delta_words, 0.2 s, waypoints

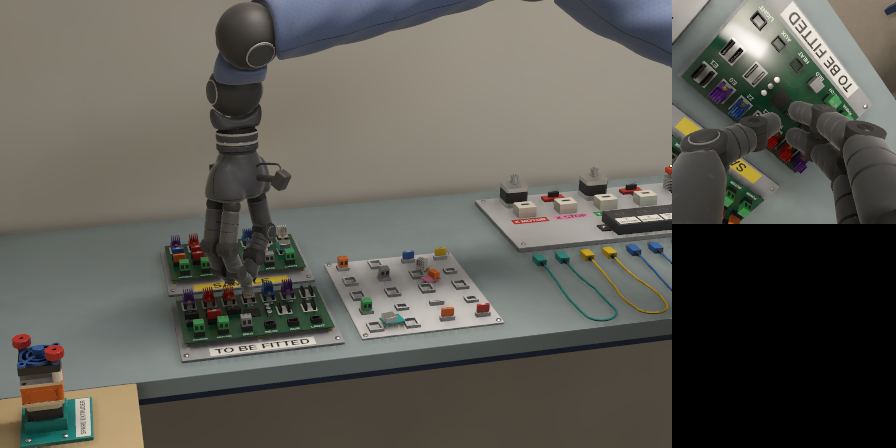R -141 697 1484, 2 99 -14, -57 -11 -82, 6, tips 0 -15 177, 15 14 178, -15 13 178. Base. Camera 774, 0 39 92, 100 1 0

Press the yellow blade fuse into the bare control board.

R right 49 up 1 away 33 tipaway 1 ccw 2 open 1t500500500i500500500m500501501
